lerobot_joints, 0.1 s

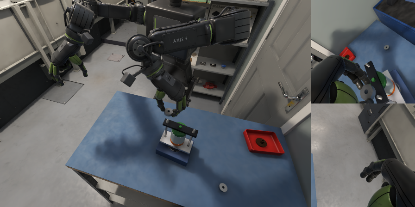R joints 105 19 -90 74 67 -91 76, 619 -106 269, -1 0 -100, 92 -40 -1, 75, tips 15 2 125, 24 92 126, 6 91 126, -10 40 66, -22 39 59. L joints 119 27 -118 74 94 -114 138, 531 280 253, -1 2 -100, 22 -97 -2, 23, tips 15 -26 124, 24 -65 125, 6 -64 126, -10 -43 56, -22 -42 51. Torso joints 458. Base. Camera 828 417 639, -57 -37 -74, -56 83 2
{"right_j1.pos": 105.5, "right_j2.pos": 19.0, "right_j3.pos": -90.0, "right_j4.pos": 73.6, "right_j5.pos": 66.8, "right_j6.pos": -91.0, "right_j7.pos": 76.0, "right_grip.pos": 78, "right_thumb_x.pos": 14.5, "right_thumb_y.pos": 1.6, "right_thumb_z.pos": 124.5, "right_index_x.pos": 23.7, "right_index_y.pos": 91.6, "right_index_z.pos": 125.7, "right_middle_x.pos": 6.0, "right_middle_y.pos": 91.4, "right_middle_z.pos": 125.5, "right_ring_x.pos": -9.7, "right_ring_y.pos": 40.0, "right_ring_z.pos": 66.1, "right_little_x.pos": -21.6, "right_little_y.pos": 39.4, "right_little_z.pos": 59.1, "left_j1.pos": 118.5, "left_j2.pos": 26.8, "left_j3.pos": -117.9, "left_j4.pos": 74.1, "left_j5.pos": 94.2, "left_j6.pos": -114.2, "left_j7.pos": 138.3, "left_grip.pos": 24, "left_thumb_x.pos": 14.8, "left_thumb_y.pos": -26.2, "left_thumb_z.pos": 123.9, "left_index_x.pos": 24.2, "left_index_y.pos": -64.6, "left_index_z.pos": 125.4, "left_middle_x.pos": 6.3, "left_middle_y.pos": -63.6, "left_middle_z.pos": 125.6, "left_ring_x.pos": -10.4, "left_ring_y.pos": -43.4, "left_ring_z.pos": 55.6, "left_little_x.pos": -22.1, "left_little_y.pos": -41.9, "left_little_z.pos": 50.8, "t1.pos": 458.3, "forward.pos": 0.0, "left.pos": 0.0, "turn_left.pos": 0.0}

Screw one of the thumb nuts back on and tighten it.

{"right_j1.pos": 105.5, "right_j2.pos": 19.0, "right_j3.pos": -90.0, "right_j4.pos": 73.6, "right_j5.pos": 66.8, "right_j6.pos": -91.0, "right_j7.pos": 76.0, "right_grip.pos": 78, "right_thumb_x.pos": 14.6, "right_thumb_y.pos": 1.7, "right_thumb_z.pos": 124.5, "right_index_x.pos": 23.7, "right_index_y.pos": 91.8, "right_index_z.pos": 125.6, "right_middle_x.pos": 6.0, "right_middle_y.pos": 91.9, "right_middle_z.pos": 125.5, "right_ring_x.pos": -9.7, "right_ring_y.pos": 40.0, "right_ring_z.pos": 66.2, "right_little_x.pos": -21.4, "right_little_y.pos": 39.4, "right_little_z.pos": 59.1, "left_j1.pos": 118.4, "left_j2.pos": 26.0, "left_j3.pos": -120.1, "left_j4.pos": 73.2, "left_j5.pos": 96.9, "left_j6.pos": -113.1, "left_j7.pos": 140.9, "left_grip.pos": 9, "left_thumb_x.pos": 15.6, "left_thumb_y.pos": -34.9, "left_thumb_z.pos": 122.0, "left_index_x.pos": 22.7, "left_index_y.pos": -60.0, "left_index_z.pos": 124.3, "left_middle_x.pos": 6.2, "left_middle_y.pos": -59.0, "left_middle_z.pos": 124.1, "left_ring_x.pos": -10.2, "left_ring_y.pos": -42.9, "left_ring_z.pos": 55.7, "left_little_x.pos": -21.4, "left_little_y.pos": -41.1, "left_little_z.pos": 51.6, "t1.pos": 458.0, "forward.pos": 0.0, "left.pos": 0.0, "turn_left.pos": 0.0}
